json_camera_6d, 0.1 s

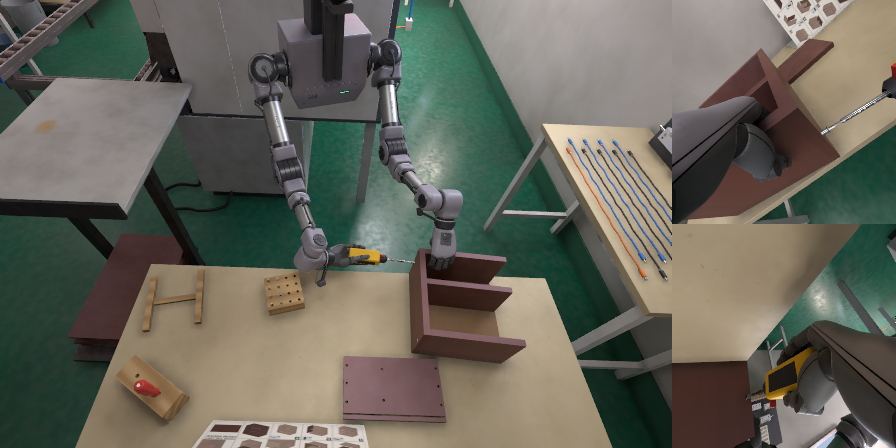R 105 132 1180, 100 5 -3, 3 -1 100, 31, tips -6 24 120, 22 65 124, 5 75 125, -14 80 122, -32 67 109. L 327 129 1159, -2 62 78, 9 -78 62, 11, tips 9 -35 123, 22 -61 125, 5 -61 126, -12 -62 122, -31 -62 110. Base. Camera 1855, 3 -61 -79
{"right": {"position": [0.105, 0.132, 1.180], "rotation": [-0.045, 0.999, 0.014, 0.031, -0.013, 0.999], "gripper": 0.031, "thumb": [-0.006, 0.024, 0.120], "index": [0.022, 0.065, 0.124], "middle": [0.005, 0.075, 0.125], "ring": [-0.014, 0.080, 0.122], "little": [-0.032, 0.067, 0.109]}, "left": {"position": [0.327, 0.129, 1.159], "rotation": [-0.996, -0.081, 0.045, 0.091, -0.779, 0.621], "gripper": 0.011, "thumb": [0.009, -0.035, 0.123], "index": [0.022, -0.061, 0.125], "middle": [0.005, -0.061, 0.126], "ring": [-0.012, -0.062, 0.122], "little": [-0.031, -0.062, 0.110]}, "base": [0.000, 0.000, 0.000]}

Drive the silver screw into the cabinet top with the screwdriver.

{"right": {"position": [0.115, 0.128, 1.179], "rotation": [-0.035, 0.999, 0.040, 0.052, -0.038, 0.998], "gripper": 0.017, "thumb": [0.022, 0.078, 0.091], "index": [0.020, 0.040, 0.113], "middle": [0.005, 0.053, 0.118], "ring": [-0.013, 0.070, 0.121], "little": [-0.032, 0.067, 0.109]}, "left": {"position": [0.317, 0.131, 1.171], "rotation": [-0.995, -0.096, 0.032, 0.095, -0.786, 0.610], "gripper": 0.000, "thumb": [0.025, -0.087, 0.085], "index": [0.020, -0.030, 0.109], "middle": [0.005, -0.042, 0.117], "ring": [-0.011, -0.052, 0.119], "little": [-0.031, -0.056, 0.109]}, "base": [0.000, 0.000, 0.000]}
